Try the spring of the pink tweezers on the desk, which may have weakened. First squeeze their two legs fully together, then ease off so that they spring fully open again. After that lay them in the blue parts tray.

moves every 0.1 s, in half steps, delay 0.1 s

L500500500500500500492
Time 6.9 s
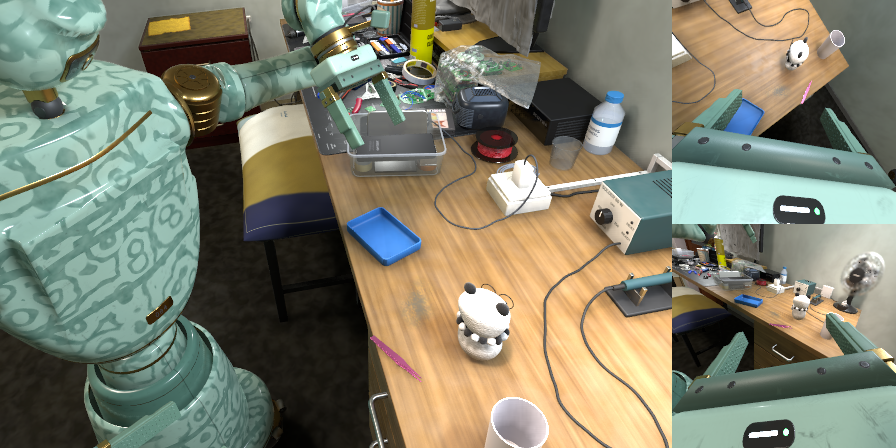C541 R456623313570510571569462438110e369661304 L511599417543577453439486422110e491602499

L499506493
L497516481500502500484
L493532465503504499500
L491550447506506500492
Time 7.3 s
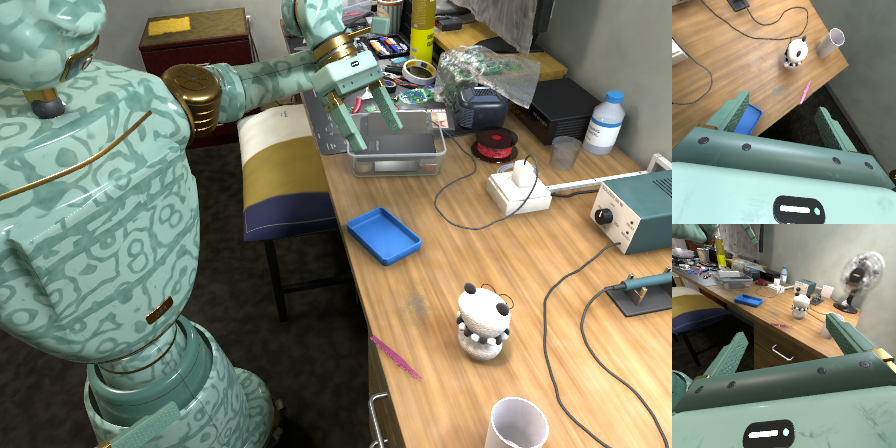C541 R456623313570510571569462438110e369661304 L510603413543577453438487422092e493605496

R498498499 L491564432506508500500
L491572423509510499491
L489576420509512499500
L491578421511512500492
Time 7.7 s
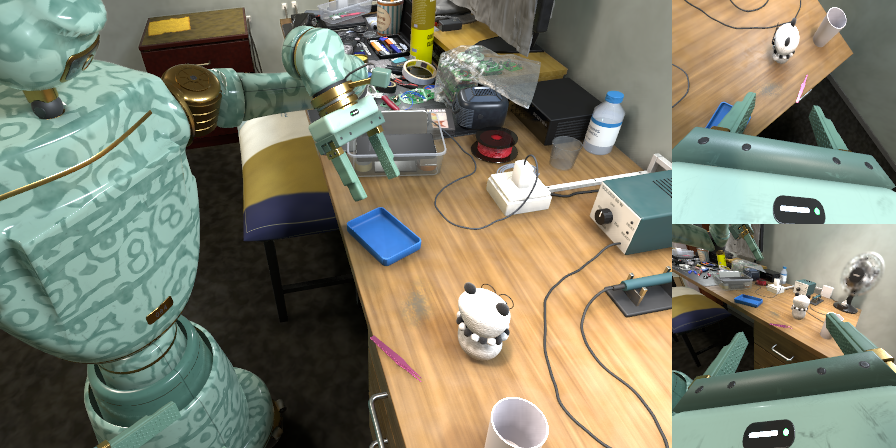C541 R456623312570510571569462438110e369661303 L509618398540580455433491426075e500613482

L493582422511514500500e512566418
L494584424511514500491e500572420
L495588427509512499500
L497588432509512499491
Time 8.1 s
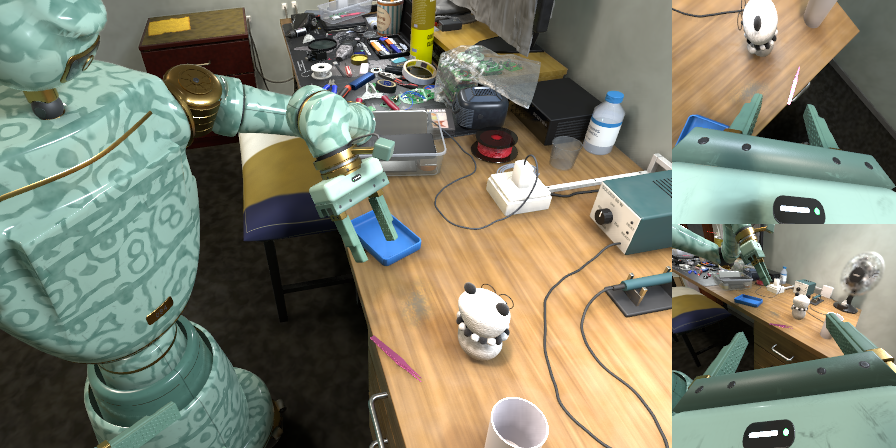C541 R456623312570510571569462438110e369661303 L507638379535584458426497433049e501627465

R499500502 L501588440509510499500
L505586450507508499500
L506572464503506499500e472554473
L506550479e476540486
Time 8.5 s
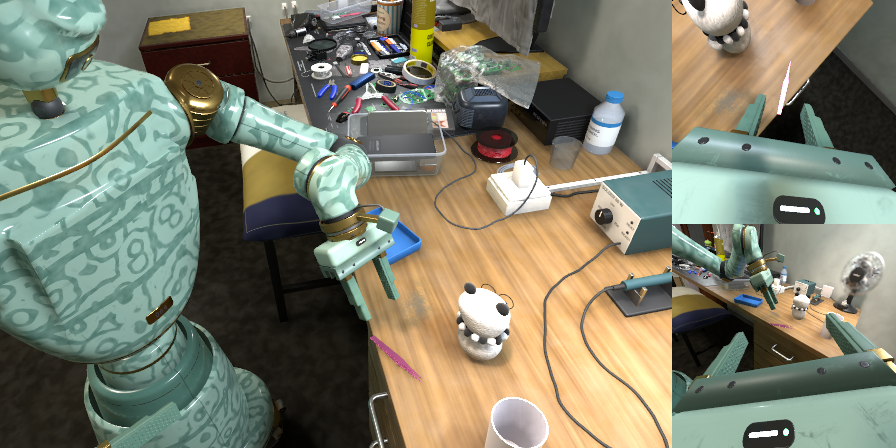C541 R456623313570510571569462438110e369661303 L508653370533585460422500437050e496640456

L506528491
hold
L502502501
hold
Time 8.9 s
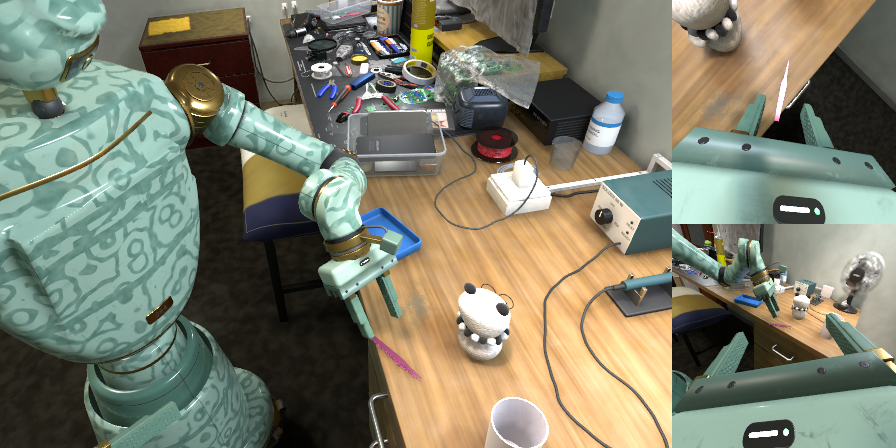C541 R456623313570510571569462438110e369661303 L509657369533585459422500437050e494643456

L500500500500500500475
L502504496502500501500
L507512492502500501460
L516526483502500501475
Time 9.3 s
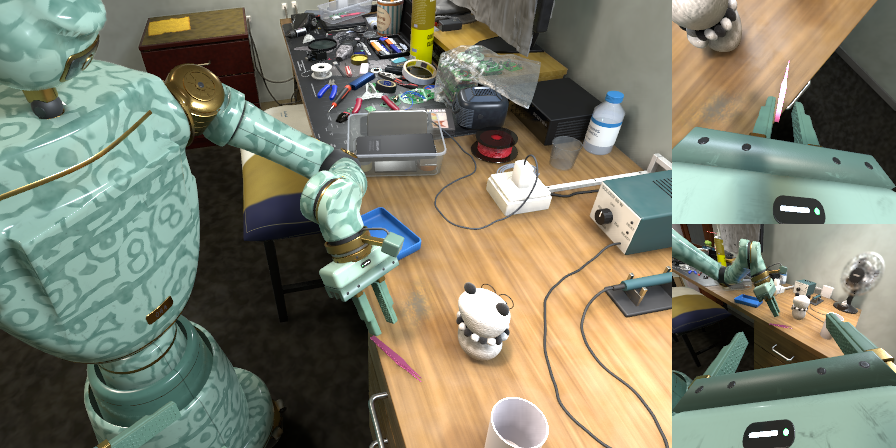C541 R456623313570510571569462438110e369661304 L510658368532586460422500437000e493643455

L523540475503500503500
L521544476505502504500
L513540484
L506532491
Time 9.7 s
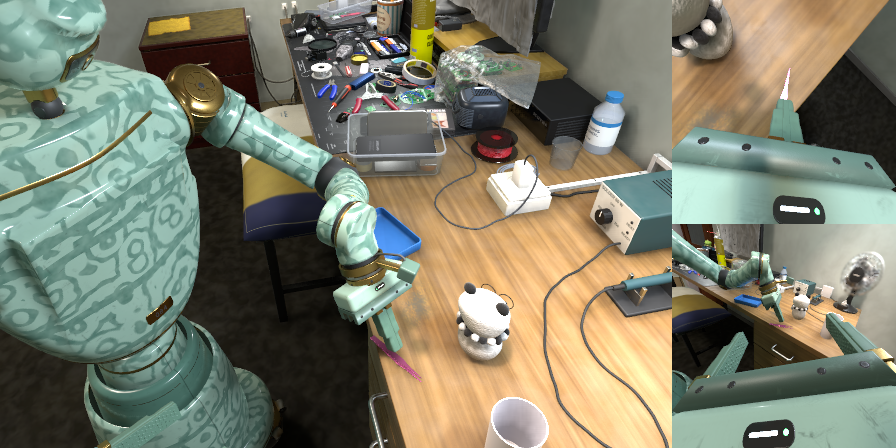C541 R456623313570510571569462438110e369661303 L514668363530588462422500438000e492645451

L501522498
L500516500
L499516502
L499514502
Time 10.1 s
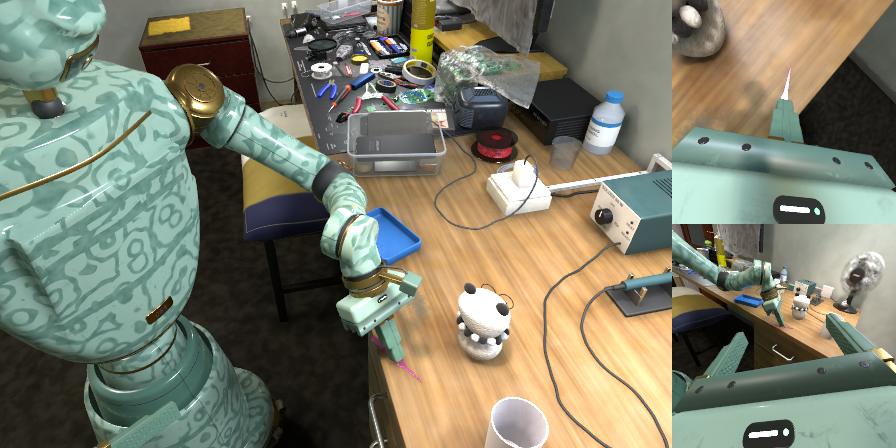C541 R456623313570510571569462438110e369661304 L514670363531587461422500438000e490647452

hold
hold
L499504502
L499496502
L499488502e501498492
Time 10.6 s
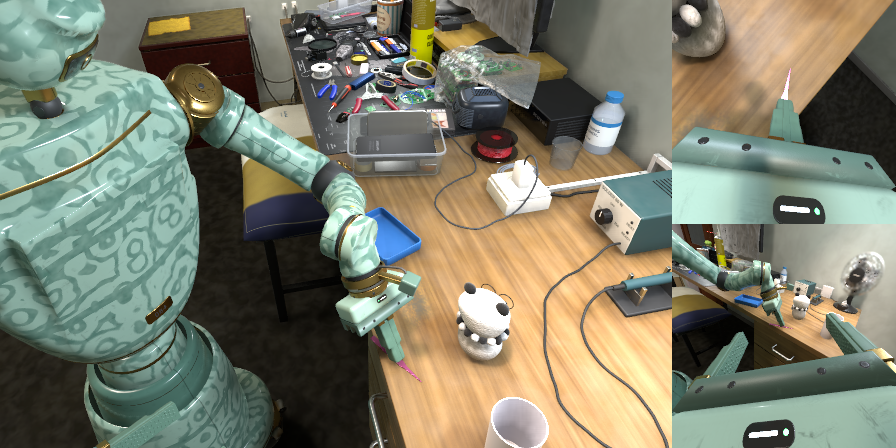C541 R456623313570510571569462438110e369661304 L514670363531587461422500438000e491647452

L499482502
L496484505
L494486510500500500525
L490490513
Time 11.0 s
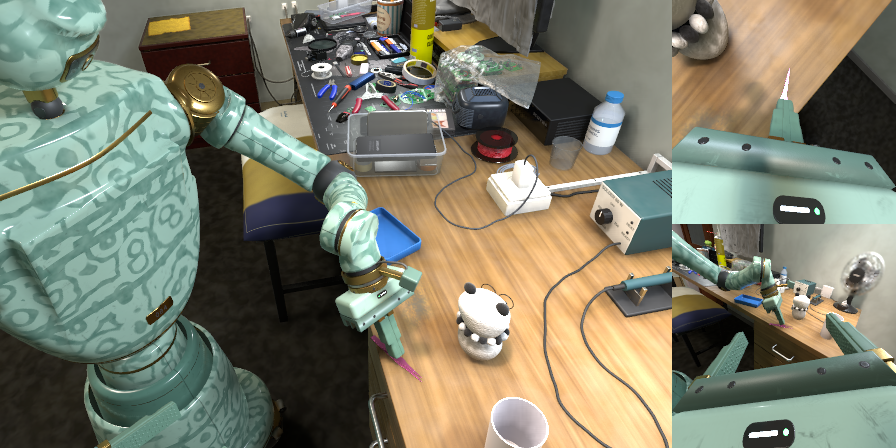C541 R456623313570510571569462438110e369661303 L514667363530587462422500438000e491646452

L488494514
L489498511
hold
hold
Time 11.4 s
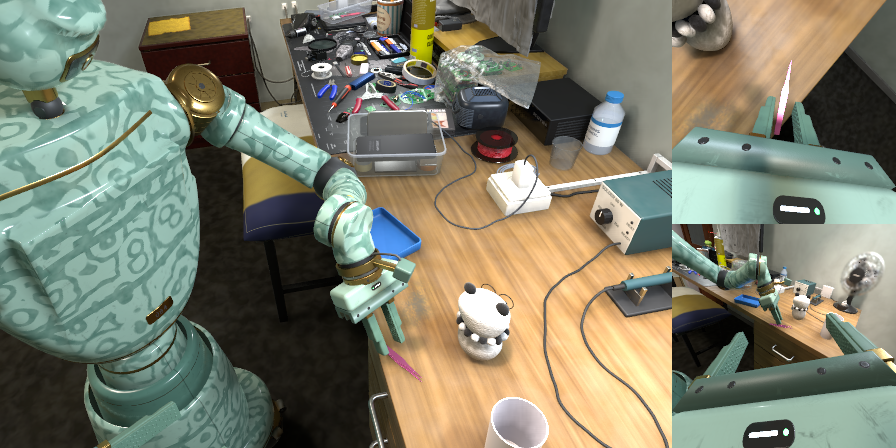C541 R456623313570510571569462438110e369661303 L512666366530587462422500438025e491646454

hold
L494506504
L490514509
L490518509
L494518504
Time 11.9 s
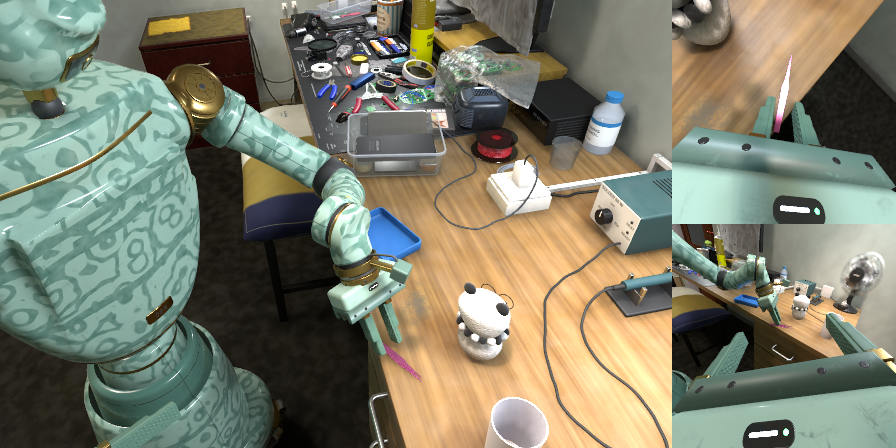C541 R456623313570510571569462438110e369661303 L511668367530587462422500438025e490647455

L497514501
hold
hold
hold
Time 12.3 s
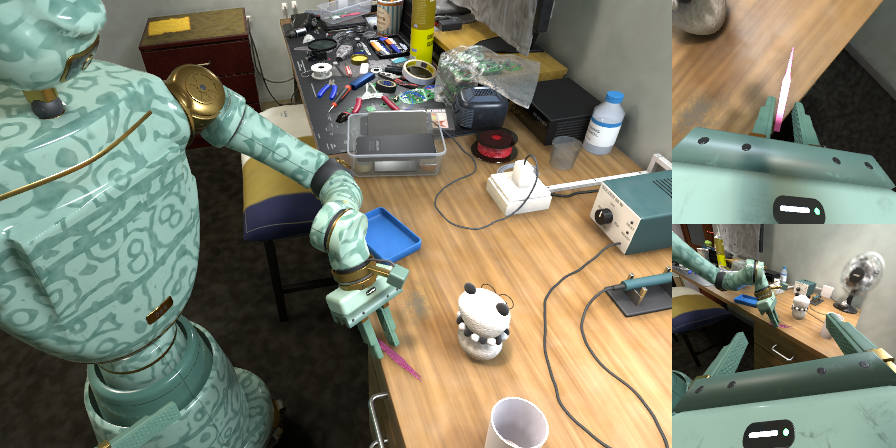C541 R456623313570510571569462438110e369661303 L510670367530587462422500438025e490648456

hold
L499498502500500500475
hold
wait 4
L499492502
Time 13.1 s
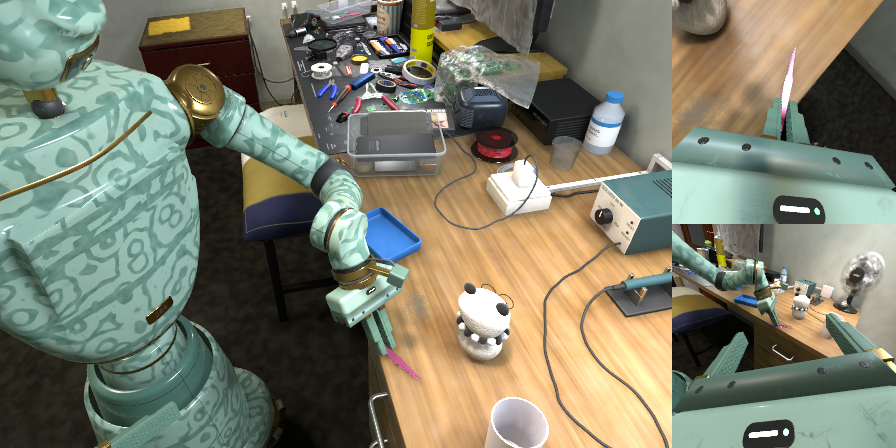C541 R456623313570510571569462438110e369661303 L510670367530587462422500438008e490648456

L500484506
L500472515
L500460526
L501452550500498500500
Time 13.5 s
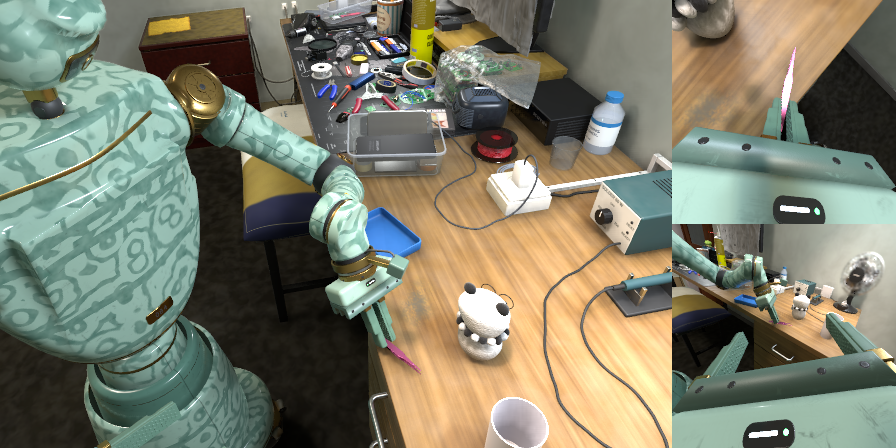C541 R456623313570510571569462438110e369661303 L510664371530587462422500438008e492645458

L503450572e512472561
L501466593e499474586
L502484607e485472606
L502496611502498501500e473466619
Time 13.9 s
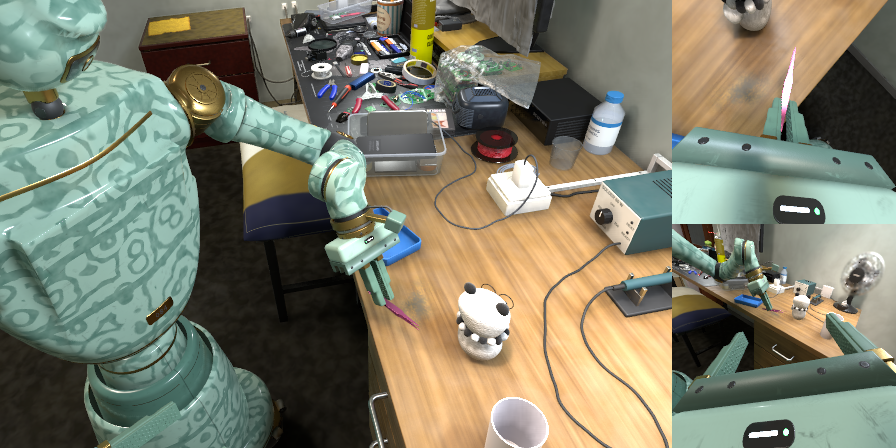C541 R456623313570510571569462438110e369661303 L511658388531587462422500437008e492639476

L501500613e464456621
L501500613501498503500e453442626
L503500609
L503500588
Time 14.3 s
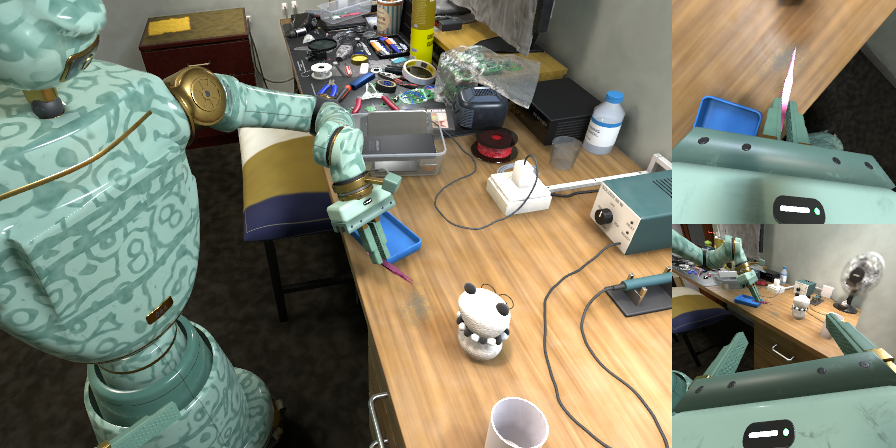C541 R456623313570510571569462438110e369661304 L512658412531587462423499436008e482627502

L500500563501500498500
L503500551
L502500548
L500502554e490286509
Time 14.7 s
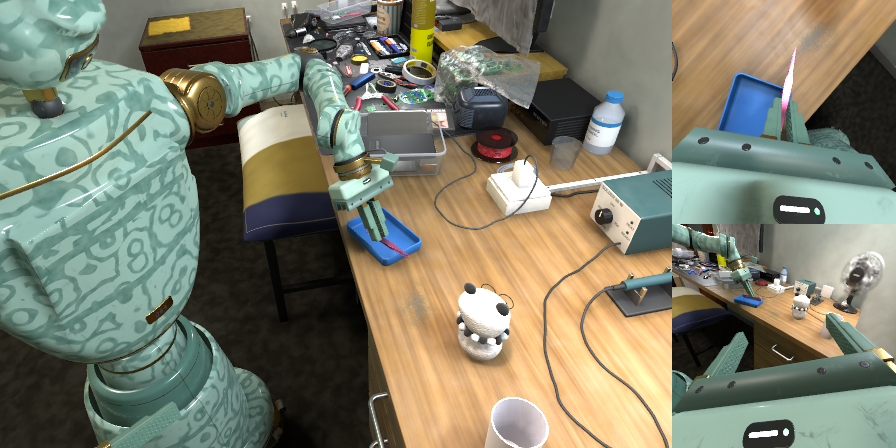C541 R456623313570510571569462438110e369661304 L512658425531587463423500436008e477601514

L499504566e473312491
L503504577
L502506564
L501504539500498500500
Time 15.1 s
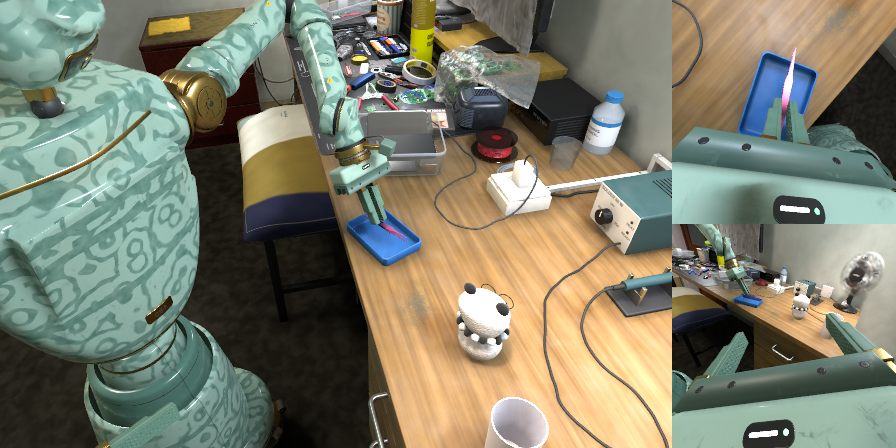C541 R456623313570510571569462438110e368661304 L512660438531587463423500436008e471572513

hold
hold
L498500499
hold
L497506501
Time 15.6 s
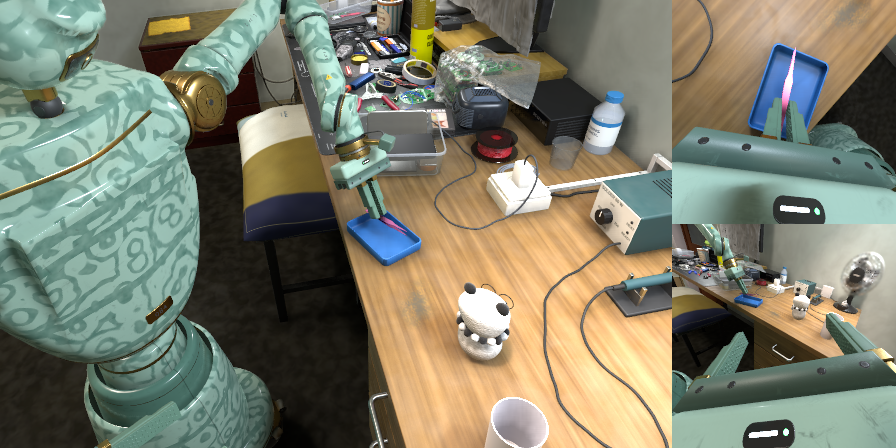C541 R456623313570510571569462438110e369661304 L512660439531587463424500435008e470570513

L496516500
L495528502
L495536502500498500500
L497536501
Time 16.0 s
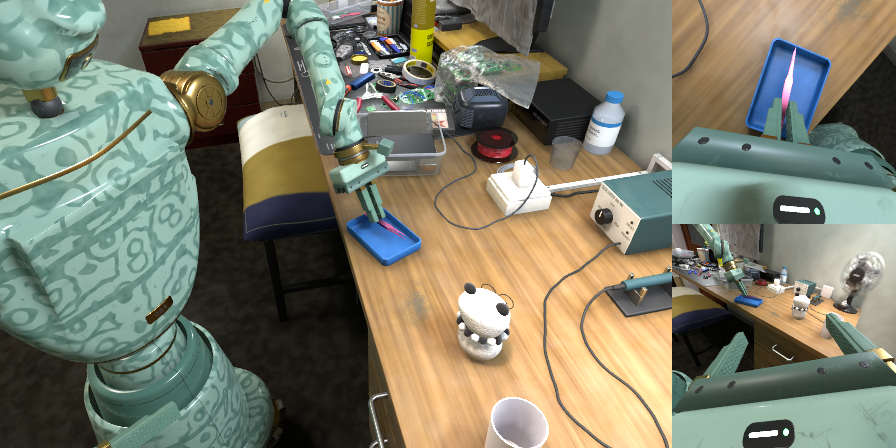C541 R456623313570510571569462438110e369661304 L512664439531587463424500435008e471575514

L499526502
L499514502
hold
L498502499
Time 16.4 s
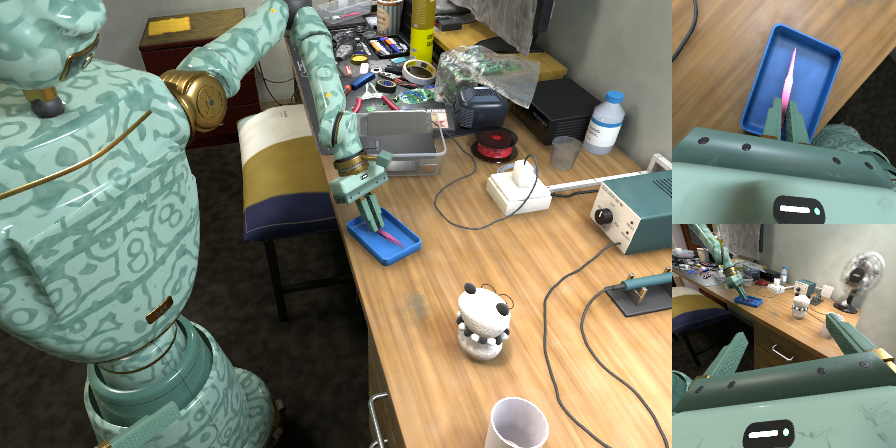C541 R456623313570510571569462438110e369661304 L512669440532587463424500435008e472579515

L500500500
hold
L500498500500500500515
hold
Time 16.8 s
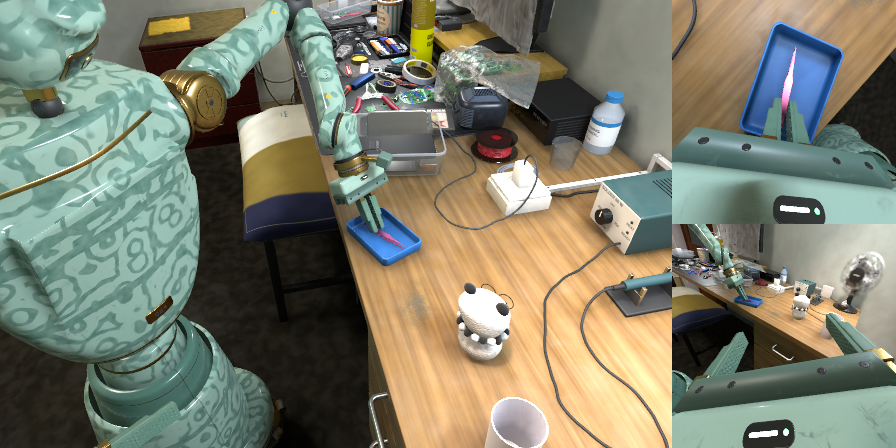C541 R456623313570510571569462438110e369661304 L512669440532587463424500435008e472579515

hold
hold
L499494502
L499480502
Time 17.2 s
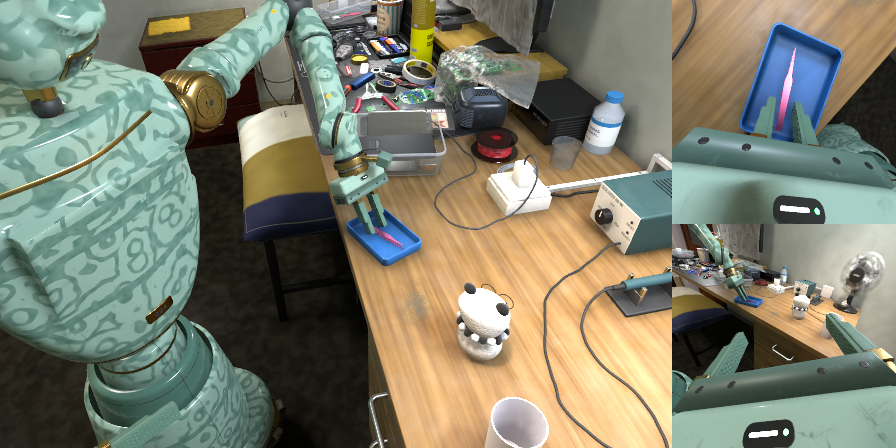C541 R456623313570510571569462438110e369661304 L512669440532587463424500435023e472579515

L497460501
L494438504e474434489
L492422510e459412483
L488418514
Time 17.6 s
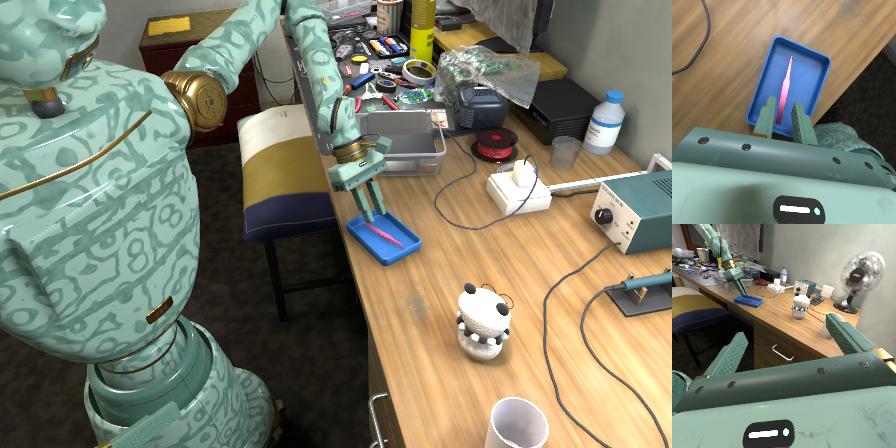C541 R456623313570510571569462438110e369661304 L511657441532587463424500435023e467566513

L486428514
L489448511
L493470506
L498488504
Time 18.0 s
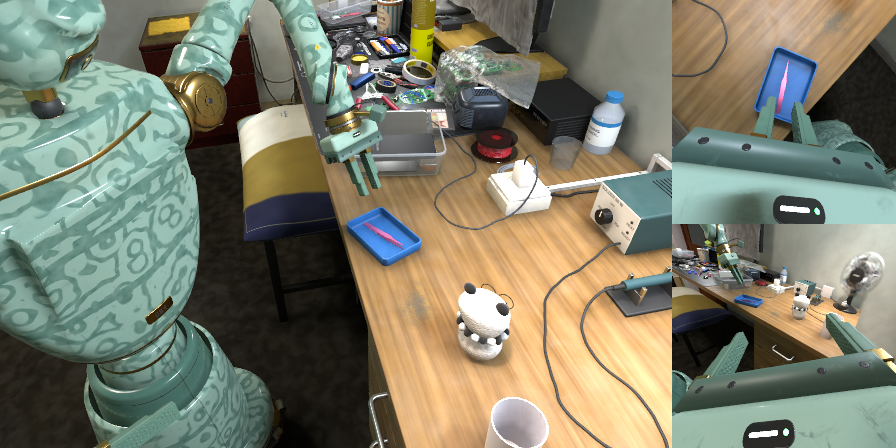C541 R456623313570510571569462438110e369661304 L508646443532587463424500435023e458551507

hold
hold
hold
hold
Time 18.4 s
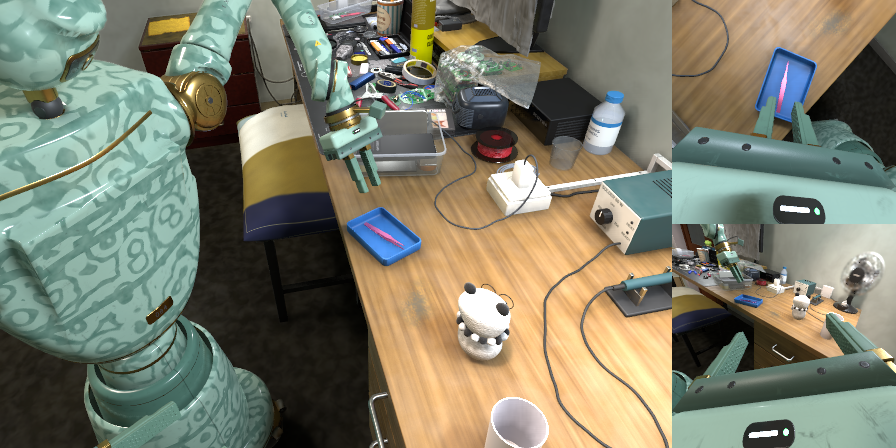C541 R456623313570510571569462438110e369661303 L508646443532587463424500435023e458551507

hold
hold
hold
hold
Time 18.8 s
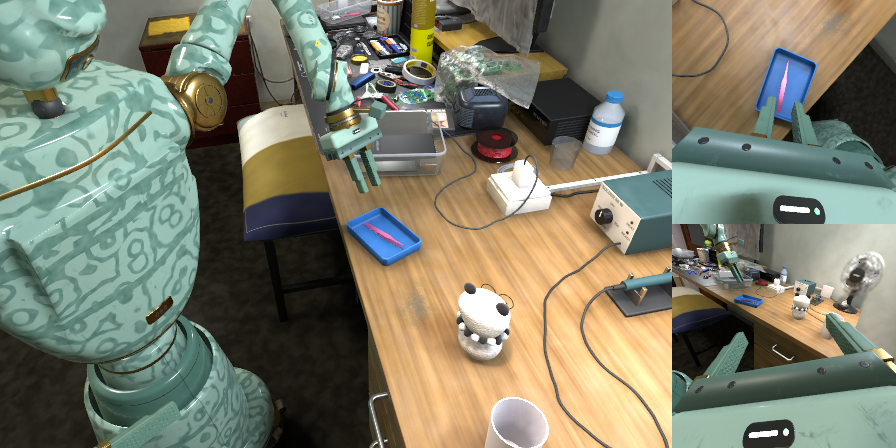C541 R456623313570510571569462438110e369661303 L508646443532587463424500435023e458551507

hold
hold
hold
hold
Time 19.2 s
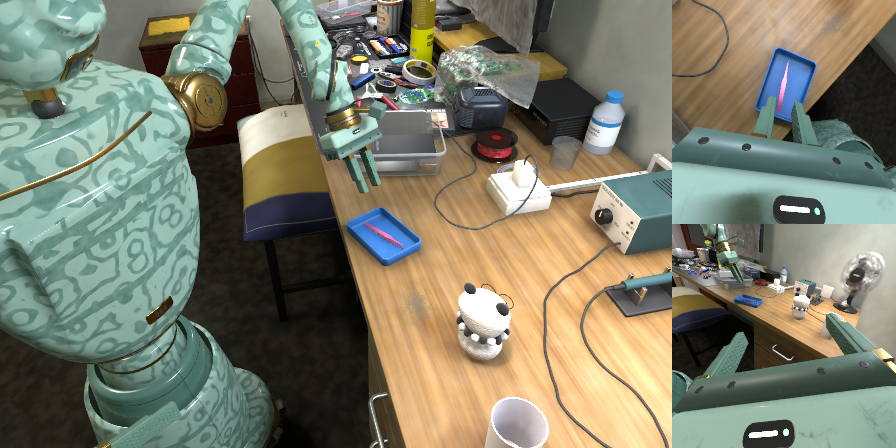C541 R456623313570510571569462438110e369661303 L508646443532587463424500435023e458551507

done
